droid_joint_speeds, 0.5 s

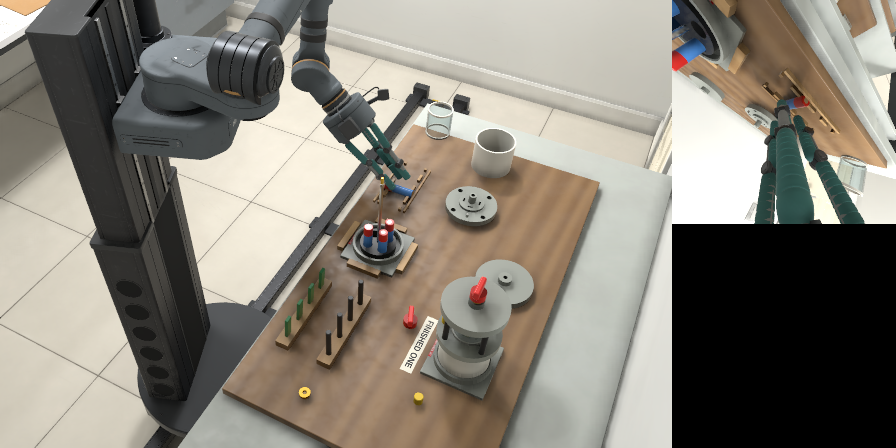R joints 25 -100 68 125 -112 53 -85, 465 113 63, 67 -24 -70, -66 24 -71, 30. Torso joints 905. Base. Camera 482 -1013 1070, -9 69 -72, 99 13 0

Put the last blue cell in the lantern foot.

[0.00, 0.00, 0.15, -0.11, -0.04, 0.01, 0.05, 0.77, 0.000, 0.000, 0.000, 0.000]
